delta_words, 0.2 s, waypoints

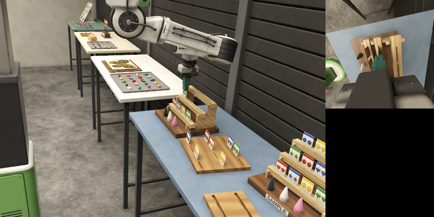R 144 509 1522, -4 99 12, 94 0 35, 1. Base. Camera 671, 2 38 92, 100 -5 0

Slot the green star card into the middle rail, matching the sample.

R down 4 tipnear 2 tipright 1 close 1 B500500500
